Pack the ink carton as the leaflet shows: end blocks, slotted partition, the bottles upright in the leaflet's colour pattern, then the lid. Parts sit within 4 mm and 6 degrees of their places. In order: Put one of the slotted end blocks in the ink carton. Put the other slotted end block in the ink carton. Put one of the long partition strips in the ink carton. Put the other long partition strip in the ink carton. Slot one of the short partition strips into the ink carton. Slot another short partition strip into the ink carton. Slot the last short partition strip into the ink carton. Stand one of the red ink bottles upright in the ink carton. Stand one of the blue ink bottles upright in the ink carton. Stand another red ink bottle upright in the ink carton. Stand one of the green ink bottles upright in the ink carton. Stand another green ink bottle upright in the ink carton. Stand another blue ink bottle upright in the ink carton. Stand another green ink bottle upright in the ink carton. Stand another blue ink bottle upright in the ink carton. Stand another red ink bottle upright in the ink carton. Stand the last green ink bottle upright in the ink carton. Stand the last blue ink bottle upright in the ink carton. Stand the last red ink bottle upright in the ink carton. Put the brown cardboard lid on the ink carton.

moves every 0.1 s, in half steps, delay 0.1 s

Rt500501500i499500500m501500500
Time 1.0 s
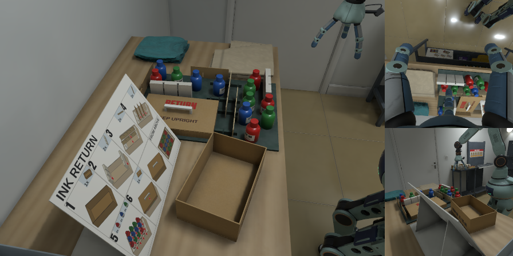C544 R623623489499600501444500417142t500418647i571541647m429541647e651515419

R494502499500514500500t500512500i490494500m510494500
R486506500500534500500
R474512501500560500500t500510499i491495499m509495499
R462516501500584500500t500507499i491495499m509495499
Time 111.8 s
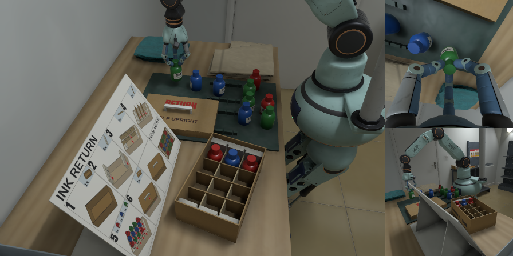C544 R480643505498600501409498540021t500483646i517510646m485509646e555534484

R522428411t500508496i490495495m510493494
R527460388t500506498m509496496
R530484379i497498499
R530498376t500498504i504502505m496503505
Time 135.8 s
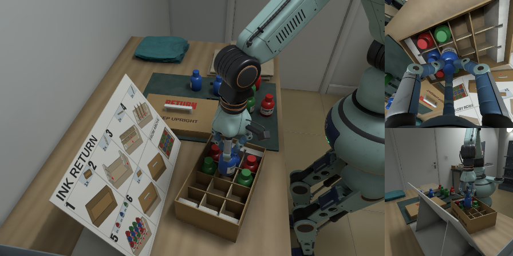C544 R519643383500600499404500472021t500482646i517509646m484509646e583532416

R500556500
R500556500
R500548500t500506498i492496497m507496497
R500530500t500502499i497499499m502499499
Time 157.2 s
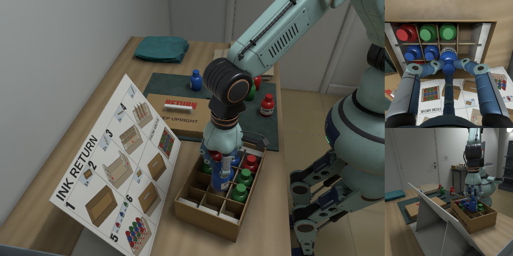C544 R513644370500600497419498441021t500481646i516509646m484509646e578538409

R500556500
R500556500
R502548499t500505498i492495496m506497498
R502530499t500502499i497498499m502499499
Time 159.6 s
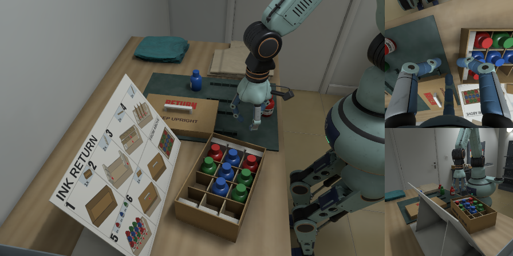C544 R541644420500600497419498441036t500474647i523513646m478513646e601518435

R554500603
R554500603
R554502603
R554502599
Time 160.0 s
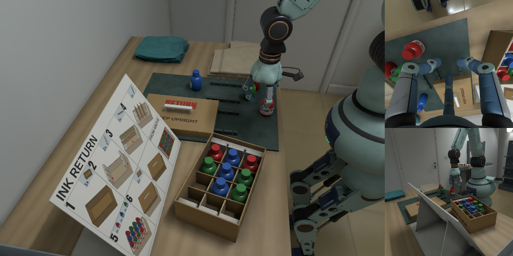C544 R553644443499600497419498441036t500474647i523513646m478513646e610514441

R544504581
R534508562
R518514538
R507516517
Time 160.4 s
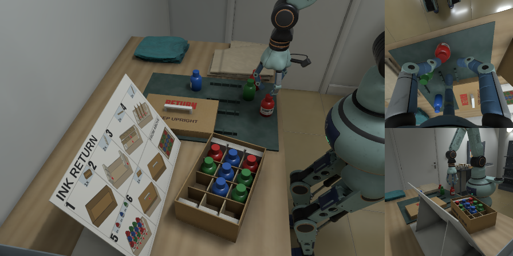C544 R562646459499600498419498441036t500474647i523513646m478513646e613514444

R502512506
R501508502
hold
hold
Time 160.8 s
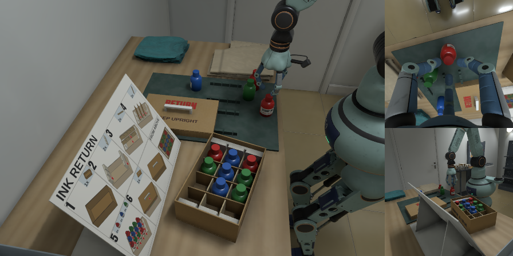C544 R563648460499600498419499441036t500474647i523513646m478513646e611514445

hold
R498520501503500501500
R497540502504500502500t500506500i496498501m504497501
R498542501m508495501
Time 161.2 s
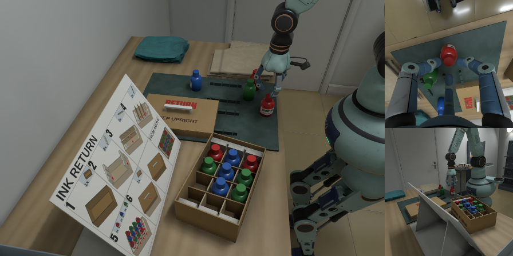C544 R563652461499600500419499441035t500475647i522513646m478513646e607516446

R498532501t500506500i496497500m504498500
R500518500t500505500i495497500m505497500
Rt500503499i496497498m503498498
Rt500505497i493496496m507496496
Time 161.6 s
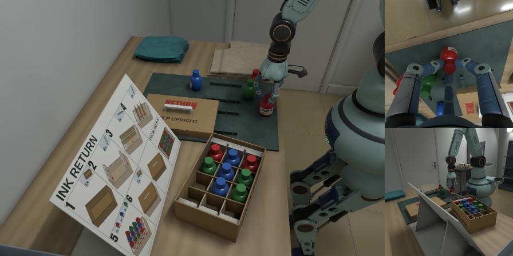C544 R562657461499600500419499441023t500481647i518511647m484509647e603518447

hold
R500496500t500506498i493496497m507496497
R500474500t500505498
R499446498
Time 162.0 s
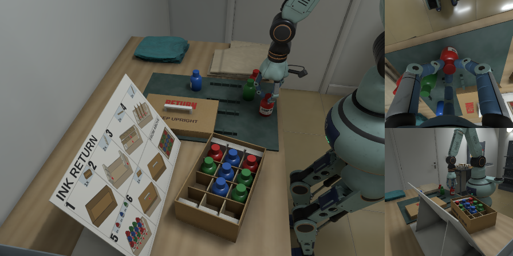C544 R562656461499600500419499441022t500482646i518510646m485509646e603517447

R498416489
R491398475i492495497
R479406447t500506497i491495496m508496496
R469428422t500507497i490494495m509495496
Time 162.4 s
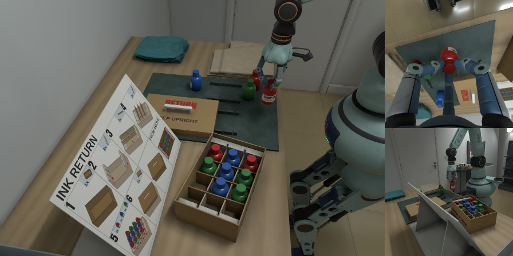C544 R560635455498600500419499441022t500481646i517510646m485509646e621511441

R461456401501500497500t500508497m510495495
R454480391
R452496385
R452502385498500501500
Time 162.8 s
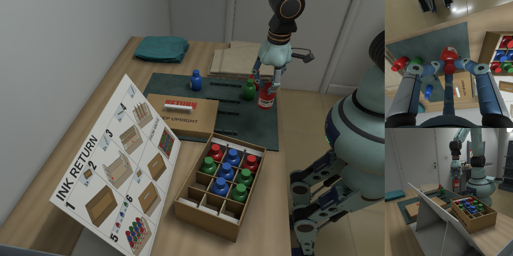C544 R552629435499600501419500441021t500482646i517510646m485509646e621511439

R454502384
R454502384
R454502384
R453504382
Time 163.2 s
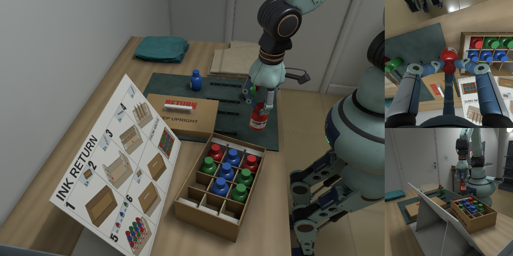C544 R542629411499600501419500442021t500482646i517510646m485509646e611514433

R453502382
R453502382
R454502384
R453504382
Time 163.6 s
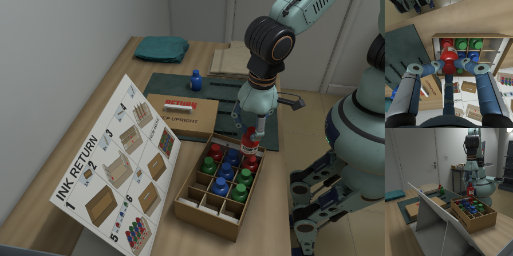C544 R531629382499600501419500442021t500482646i517510646m485509646e596522419

R452504385
R454502389
R463506405
R471510428
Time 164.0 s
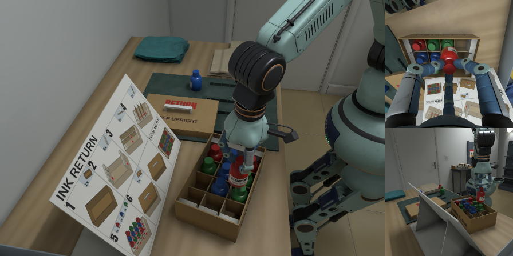C544 R521630359499600501419500442021t500482646i517510646m485509646e587533406

R483514456
R491516479
R497512492
R499508498
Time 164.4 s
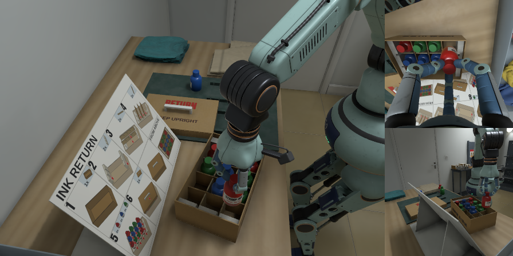C544 R519633353499600500419500442021t500482646i517510646m485509646e584537402

hold
hold
hold
R503516501497500499500
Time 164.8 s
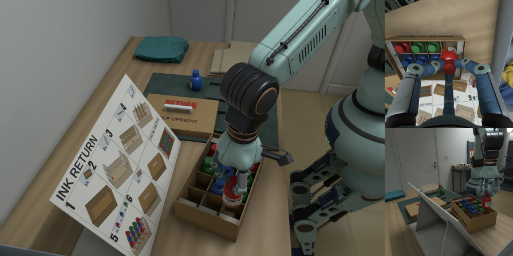C544 R519633353499600500419499441021t500482646i517510646m485509646e583537402

R506532501
R506538501499498498500
R503534498
R502524496
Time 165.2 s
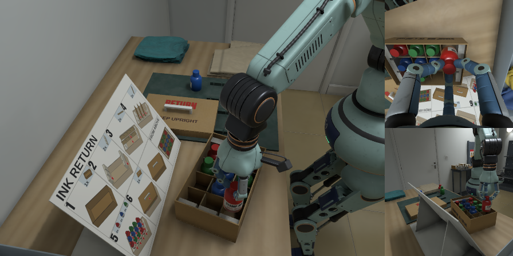C544 R520640353500600499419499441021t500482646i517510646m485509646e582538401

R502516499
R502518499
R500530500
R500544500
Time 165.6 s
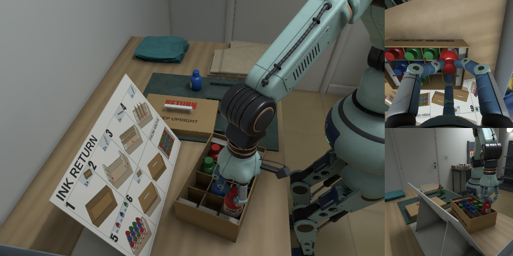C544 R520645352500600499419499441021t500482646i517510646m485509646e581541400

R500554500
R500556500
R500550500t500506497i492495496m507496497
R500530500t500502499i497498499m502499499
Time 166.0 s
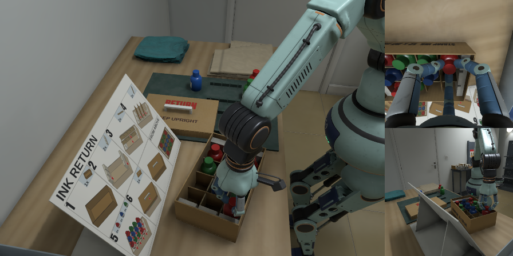C544 R520657352500600499419499441021t500482646i517510646m485509646e577546398

R500512500t500499500i501501500m499501500
Rt500497500i503502500m497502500
Rt500497500
R500502500
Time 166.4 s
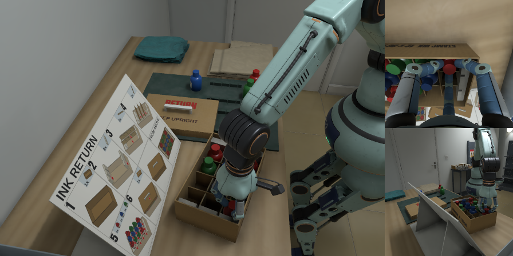C544 R520659352500600499419499441026t500479646i519511646m482510646e577547397

hold
R500496500i502500500
R500474500
R503450505500502500500i502500500
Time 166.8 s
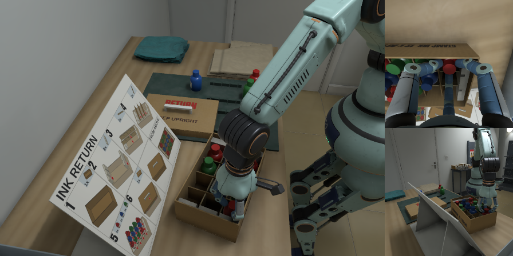C544 R520657352500600499419499441029t500478646i520512646m482511646e578545398

R508436526500506500500t500499500i500500501m499501500
R511438553500510500500t500496500i502501500m496502500
R518460582500516500500
R523484603502520499500
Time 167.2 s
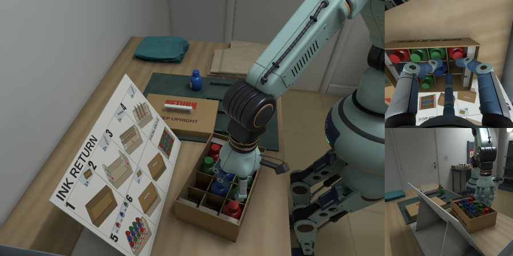C544 R522645360499600498416498446032t500476646i522512647m480512646e582538403

R525498613502520499500i501501500
R526500618500522500500t500499500
R527500619500524500500m499501500
R527500619502524499500
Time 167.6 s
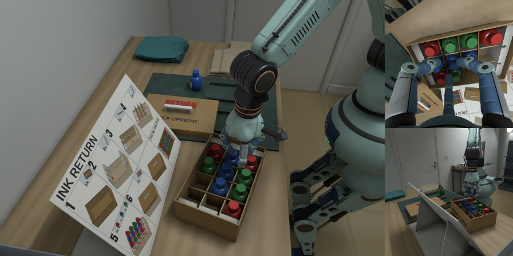C544 R528644388499600498407498462036t500474646i523513646m478513646e589526419

R527500619502522499500
R527500619502522499500
R527500619502522499500
R527500619502524499500
